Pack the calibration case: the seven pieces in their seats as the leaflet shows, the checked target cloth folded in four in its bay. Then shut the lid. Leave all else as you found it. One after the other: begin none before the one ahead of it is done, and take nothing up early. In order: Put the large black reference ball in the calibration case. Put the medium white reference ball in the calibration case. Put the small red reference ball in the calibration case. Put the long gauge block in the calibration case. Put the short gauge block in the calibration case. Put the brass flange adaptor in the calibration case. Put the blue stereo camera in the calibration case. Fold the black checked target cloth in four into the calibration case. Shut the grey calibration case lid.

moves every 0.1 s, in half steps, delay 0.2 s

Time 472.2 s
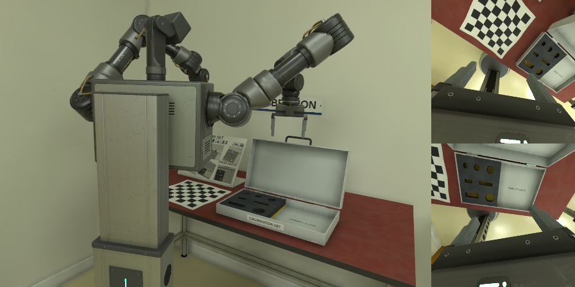C511 R575549547500600500598500479110e588459488 L480544591500600500598500479110e423448564

hold
B500500498
B501500494
B503500488
B505500481
B506500475
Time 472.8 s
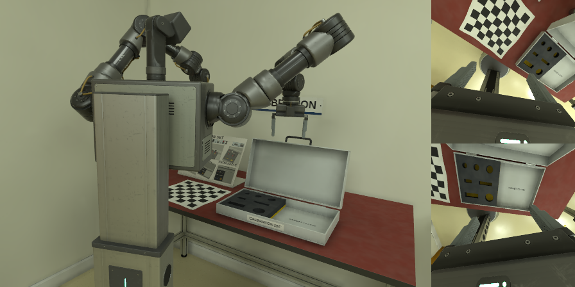C511 R576549546500600500598500478110e588459488 L482544591500600500598500478110e424448564

R502500500 B507500469
R502500498 B509500463
L502500498 B510500458
B511500453
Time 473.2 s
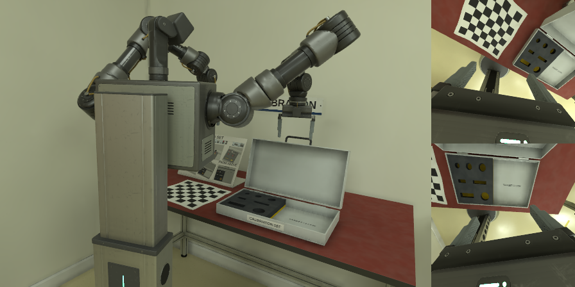C511 R583549536500600500595500469110e589459477 L493544591500600500595500469110e433448569

B512499448
B514499442
R502500498 B514499439
B515499435
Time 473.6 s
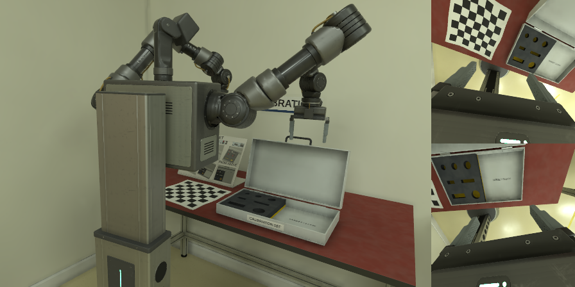C511 R590549522500600500590500456110e589459464 L509544588500600500590500456110e444448574

B516499431
B518499428
B518499424
R500500500 L502500500 B519499421
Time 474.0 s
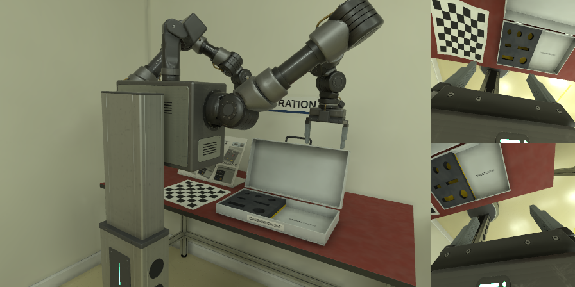C511 R597549499500600500579500439110e585459443 L531544580500600500579500439110e465448579

B519498418
B519498418
B520498416
B520498417
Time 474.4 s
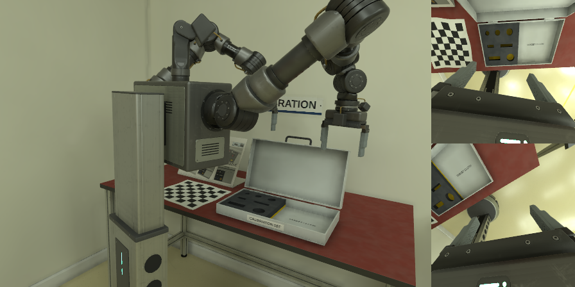C511 R600549470500600500562500422110e574459420 L555544565500600500562500422110e490448580

B520498415
B520498416
B520498417
B520498418
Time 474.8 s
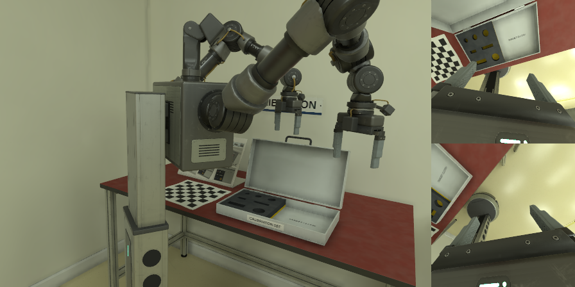C511 R594549440500600500540500408110e557459398 L576544543500600500540500408110e517448574

B519498418
B518498421
B518498423
B518498426
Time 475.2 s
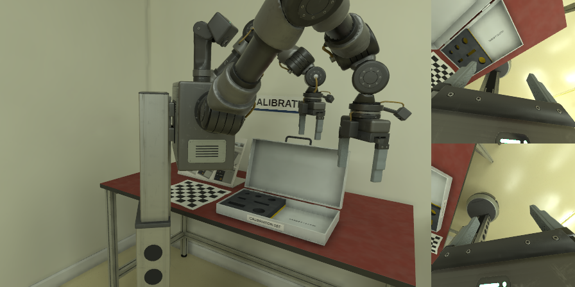C511 R582549412500600500516500401110e535459381 L590544517500600500516500401110e541448562

B517498429
B516498431
B515499437
L498498502 B514499440
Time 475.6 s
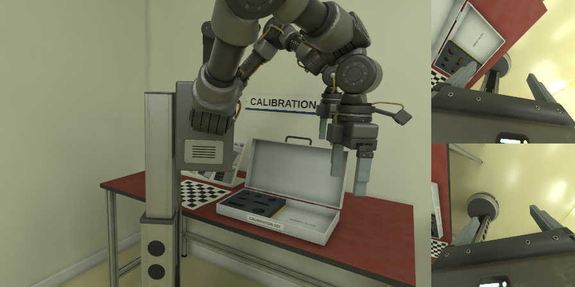C511 R565549391500600500493500400110e512459371 L597544491500600500493500400110e559448546

B513499444
B512499447
R500500502 B511499453
B509499459
